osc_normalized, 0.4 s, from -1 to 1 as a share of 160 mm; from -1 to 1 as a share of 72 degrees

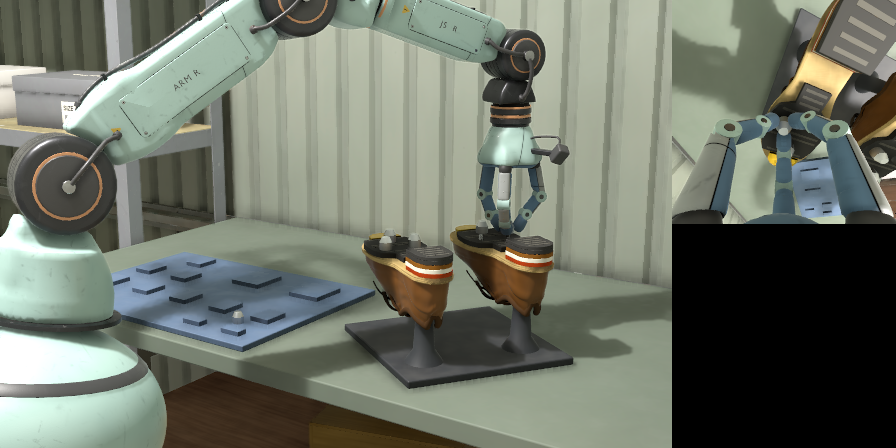R 531 -317 956, 0 -1 -100, -75 67 0, 13, tips 0 -15 146, 12 7 146, -13 7 146. Base. Camera -780 -982 1295, 78 59 -23, 60 -80 -1

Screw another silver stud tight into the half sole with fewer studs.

[0.000, 0.000, -0.032, 0.000, 0.000, 0.000, 1.00, 0.000, 0.000, 0.000, 0.000, 0.000, 0.000, 0.000, 0.000, 0.000, 0.000, 0.000, 0.000]
